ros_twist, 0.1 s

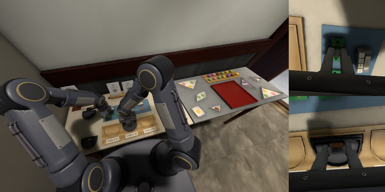R 339 17 35, 0 0 -100, 0 -100 0, 34. L 444 167 25, 0 0 -100, 100 0 0, 13. Base. Camera 45 -18 727, 58 -16 -80, -26 -97 0

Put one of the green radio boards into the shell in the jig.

right_twist: {linear: {x: 0.066, y: -0.043, z: 0.047}, angular: {x: 0.01, y: -0.01, z: 0.67}}
right_gripper: {position: 0.044}
left_twist: {linear: {x: 0.006, y: -0.003, z: 0.010}, angular: {x: 0.00, y: 0.00, z: 0.00}}
left_gripper: {position: 0.009}
cmd_vel: {linear: {x: 0.000, y: 0.000}, angular: {z: 0.00}}
